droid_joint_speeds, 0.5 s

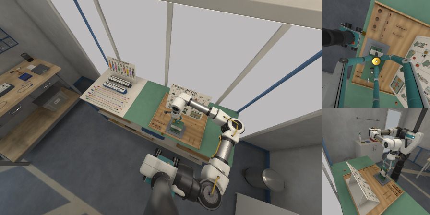R joints 87 17 -90 99 -93 90 -88, 415 73 206, 0 0 -100, 99 -17 0, 31, tips 0 -22 199, 19 11 199, -19 11 199. Torso joints 488. Base. Camera 37 23 1135, 43 20 -88, 42 -91 0

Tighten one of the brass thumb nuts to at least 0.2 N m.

[0.03, 0.00, -0.05, 0.01, 0.01, -0.04, -2.05, 0.82, 0.000, 0.000, 0.000, 0.000, 0.000, 0.000, 0.000, 0.000, 0.000, 0.003, 0.000, 0.000, 0.000]
